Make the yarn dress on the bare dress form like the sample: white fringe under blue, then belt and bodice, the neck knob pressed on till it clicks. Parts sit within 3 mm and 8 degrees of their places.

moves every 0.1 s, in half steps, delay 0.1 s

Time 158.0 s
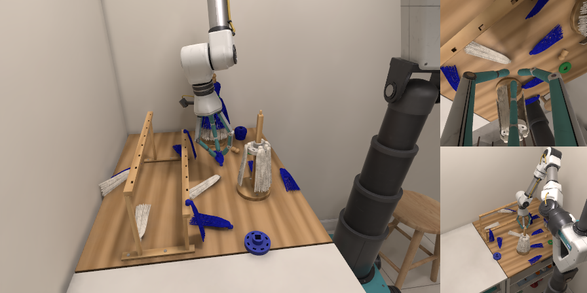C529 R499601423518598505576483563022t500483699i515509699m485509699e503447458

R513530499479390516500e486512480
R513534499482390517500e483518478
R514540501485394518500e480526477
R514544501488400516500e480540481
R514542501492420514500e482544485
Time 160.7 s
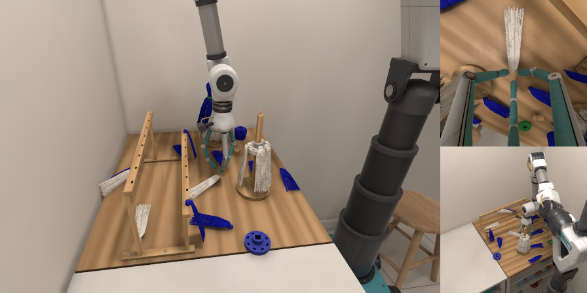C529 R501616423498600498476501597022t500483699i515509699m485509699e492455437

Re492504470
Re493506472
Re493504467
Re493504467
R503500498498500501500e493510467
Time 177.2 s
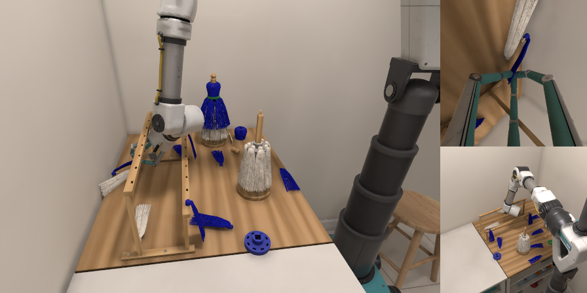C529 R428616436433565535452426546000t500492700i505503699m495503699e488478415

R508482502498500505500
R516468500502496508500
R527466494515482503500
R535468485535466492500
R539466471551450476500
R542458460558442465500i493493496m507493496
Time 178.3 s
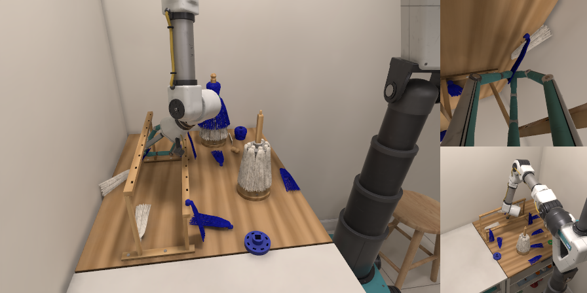C529 R440604425433568528428431496000t500491700i505503699m495503699e488463414

R481548430448518502500
R464566449446530506500
R460568465451530507500
R463556484466522505500
R474542494
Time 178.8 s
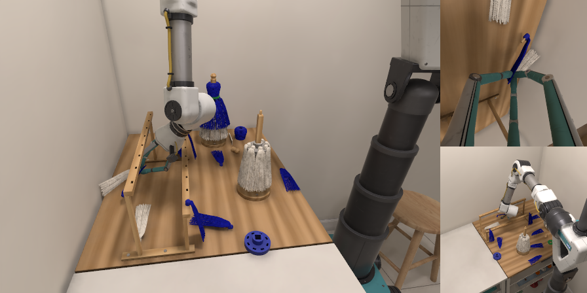C529 R437612411435575512428434522000t500491700i505503699m495503699e488467415

R484528500
R492520502t500506498i495495498m505495498
R497512502t500502499i498498499m502498499
Rt500499500i501500500m499500500
Rt500499500i501501500m499501500
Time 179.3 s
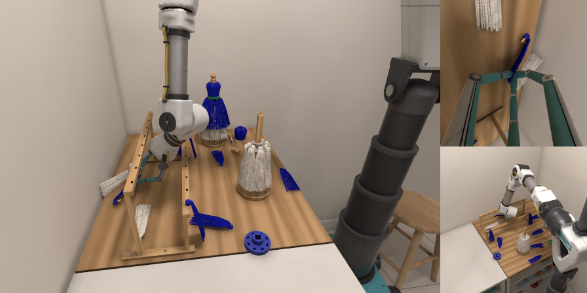C529 R433619410435575509430435531001t500491700i505503699m495503699e488474415

Rt500499500i502501500m498501500
Rt500498500i502501500m498501500
Rt500496500i504502500m496502500
Rt500497500i504502500m496502500
Rt500499500
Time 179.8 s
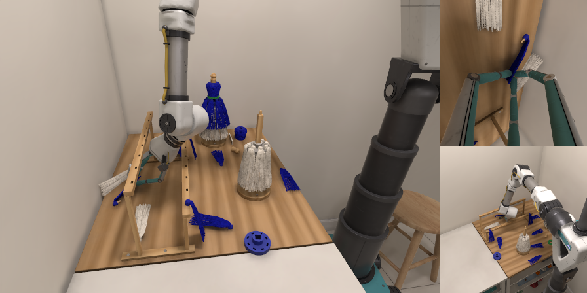C529 R433620410435575509430435531010t500486700i509505699m491506700e488475415

Ri502501500
Rt500499500i503502500m497501500
R504494500t500497500i504502500m496502500
R508492498i503502500
R517486493i502501500
R525480488
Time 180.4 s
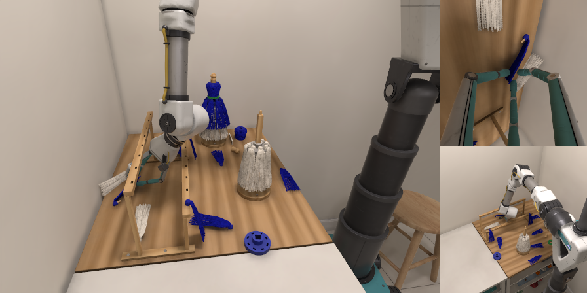C529 R434619410435575509430435531021t500483700i514508699m485508700e488474415

R536468486
R539460487
R532466491
R520478495
hold
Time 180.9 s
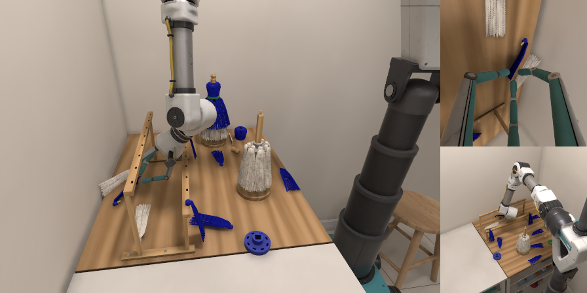C529 R439614407435575509430436531021t500483700i515509699m485508700e488469415

hold
hold
R486510508
R469522515499500498500
R464530518
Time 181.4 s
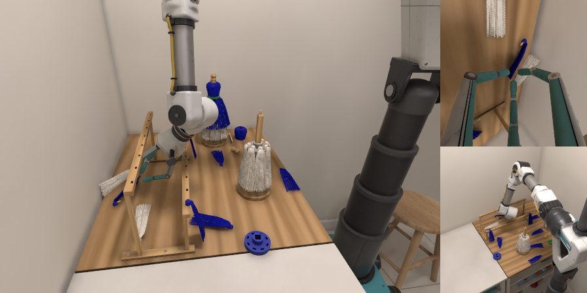C529 R439614407435575509430436531021t500483700i515509699m485508700e488469415

R469530511
R487526498
R503520485
R512514472
R515510466
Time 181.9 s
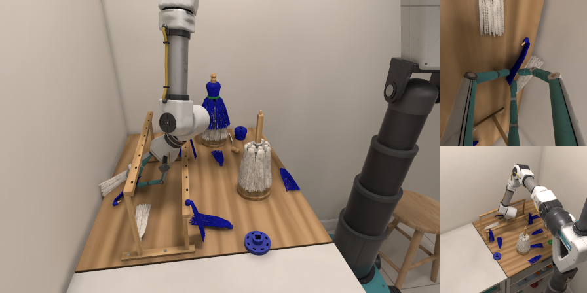C529 R435620408435576509430436532021t500483700i515509699m485508700e488474414

R516504463
R515494466
R524478473
R529464479
R527466487
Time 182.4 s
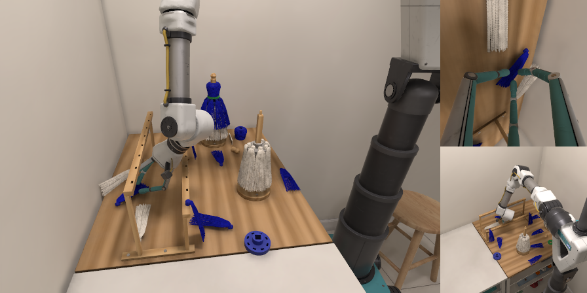C529 R439619401435576509430436532021t500483700i515509699m485508700e488475414

hold
hold
hold
hold
R506496483493506495500t500504500i498499500m503499500
R513496463484516488500t500506500i496498500m505497500
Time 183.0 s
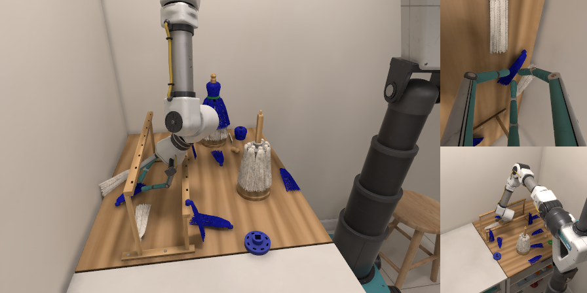C529 R440616400435576509430436532021t500483700i515509699m485508700e488473414

R524496433473524481500t500506500i496498500
R537498415468530472500t500506500i496498500m505497500
R546500403468530468500t500506500i496498500m505497500
R550500398470526464500t500506500i496498500m505497500
R551500400476518461500t500505500i496498500m505497500
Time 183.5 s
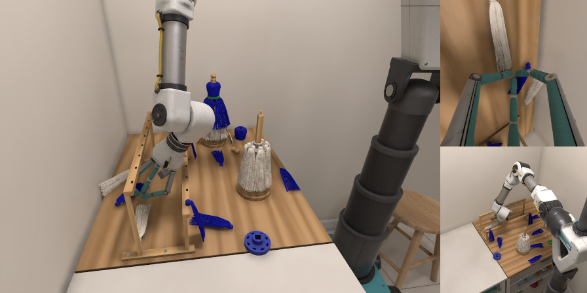C529 R447617386449586505428455553004t500494700i509505699m493504700e488470414

R546498407480510461500i496498500
R538498421484502468500i496497500m504497499
R529500438488498475500i495497500
R519502461493498483500t500507497i495496497m508495496
Rt500506497i495497497m507495497
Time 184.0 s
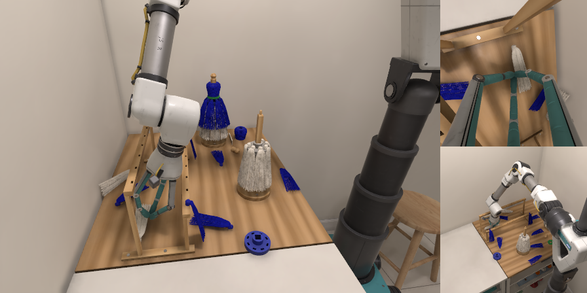C529 R456618370469595498424476561000t500495701i506504700m495504701e488470414

hold
Rt500506498i494496498m508495497
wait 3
Rm507495497
hold
R506498503m507496497
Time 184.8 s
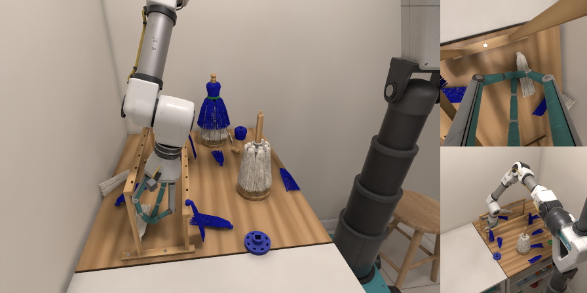C529 R457619367473596497423480561000t500496700i506504700m495504700e488470414

hold
Rt500505497
hold
Rt500505498
hold
Rm506496497
R503504501
R500518500
R500530500500498500500t500505498
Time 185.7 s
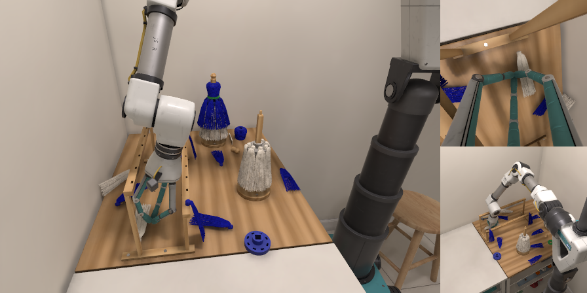C529 R457619367473596497423480561000t500495700i506503700m495504700e488471414

R500532500
R498524501m506497498
R500516500498500501500
R496506500498500504500
R490502499498500508500
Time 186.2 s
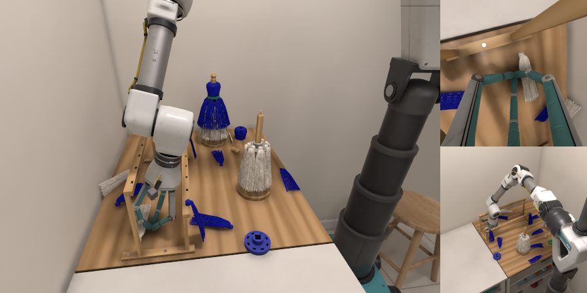C529 R456624367473596496423480560000t500495700i506503700m495504700e488476413

R483500498499500514500
R477500497498500517500
R477498497497500520500
R476498498497500520500t500504498
R477498499497500523500
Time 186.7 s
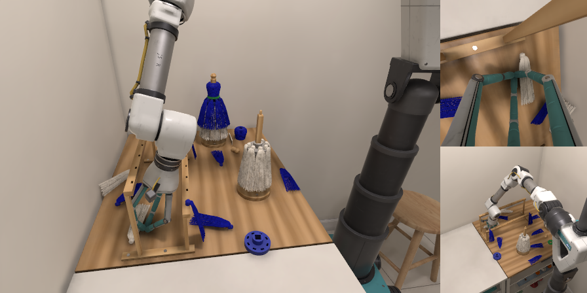C529 R451625366464593495425474561000t500496699i506504700m495504700e488478412

R477498499497500520500
R484494500498500517500
R494486501i495497498
R504476502
R509462504
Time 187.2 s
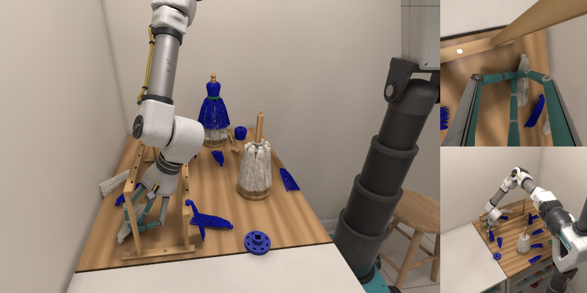C529 R447625365454589493428467561000t500495699i505503700m495504700e488480412

R511460503
R508470502
hold
hold
hold
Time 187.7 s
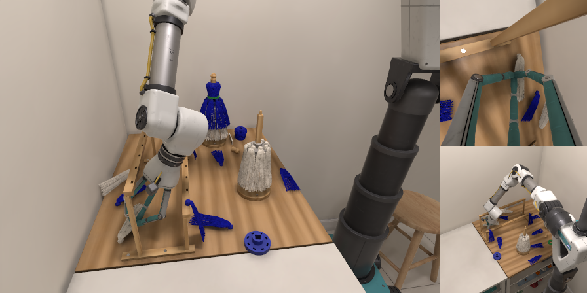C529 R448619366453588493428467561000t500495699i506503700m495504700e488475413

hold
hold
hold
R501496502
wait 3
R511492512493512504500
R522484522486524508500
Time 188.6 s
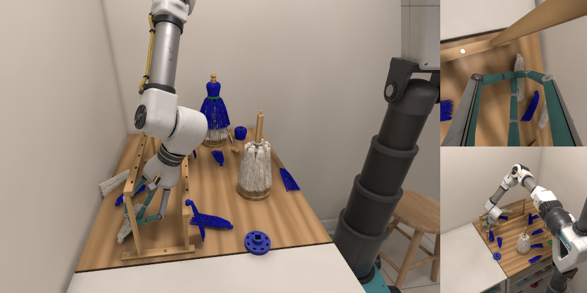C529 R448619366453588493428467561000t500495699i506503700m495504700e488475413

R536466530480532514500
R547446533478534515500
R551434529482528513500e502454515
R550430522485520511500
R548430516491514508500
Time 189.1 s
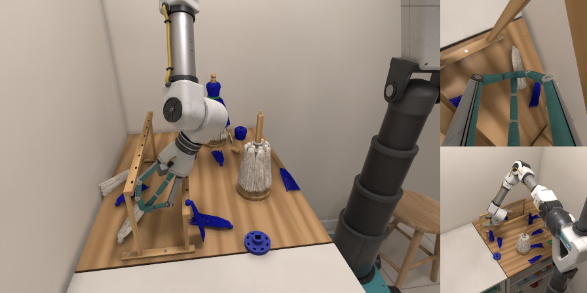C529 R454611371446584493444471577000t500495699i506503700m495504700e488469414

R547430515492510507500
R545420511490512506500
R546408508484516504500m506497498
R538386502474524503500t500499499i498499498m501500498
R525368495462536501500t500491500i505502499m494504499
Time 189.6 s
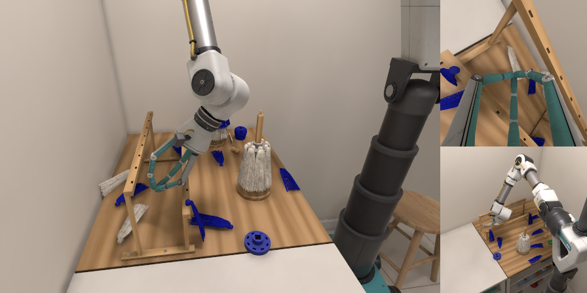C529 R463595373442581491453475585000t500495699i506503700m495504700e489458417

R497356486448550497500t500486500i509505500m489507500
R467350478435562491500i509505501
R437350469425570485500
R419352463419576479500t500499500m498500500
R411362461416580474500m500499500
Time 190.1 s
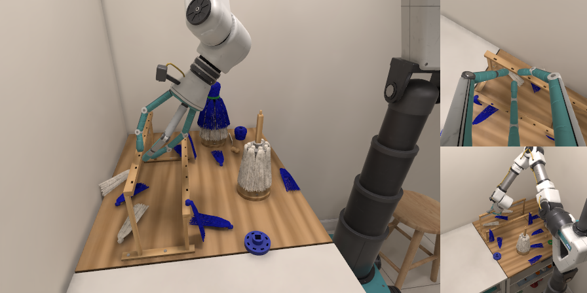C529 R456564367441578481493519598024t500481699i515508700m484510700e498433432

R414378462418582469500t500501501
R425416465426584464500
R439462470437584458500t500501500e497520523
R450524473454582451500t500501500m501499500e469554490
R455574473471578445500e448586465
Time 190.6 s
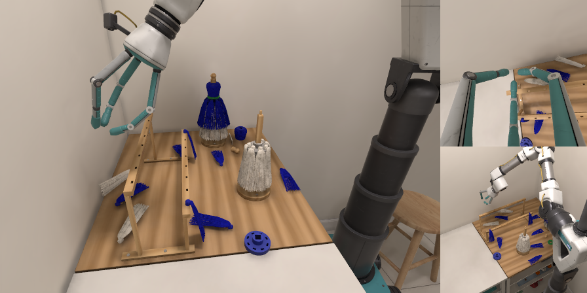C529 R443550361447581475548553570023t500482700i515508700m484510700e503428441

R456616475485574442500
R456640475496570440500
R460654474502570443500
R467658475506568450500
R478652478509570458500
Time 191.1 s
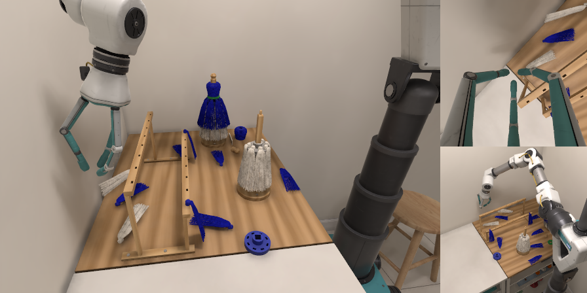C529 R435575357473596490591528530022t500482700i515508700m485509700e492449430

R487642482510572469500
R495628487509578479500
R503618489508584486500
R515606494508588491500
R523592496510586494500
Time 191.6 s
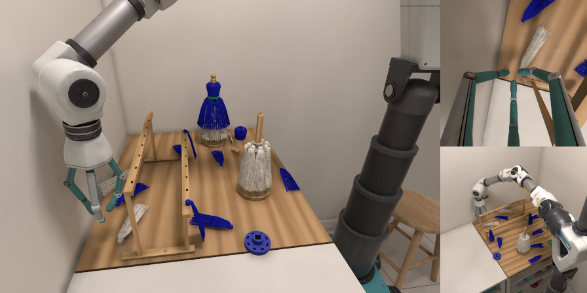C529 R434603354492600505598509481022t500482700i515508700m485509700e488478411

R528572500510574494500
R528554500509558492500
R522532502506536494500
hold
hold
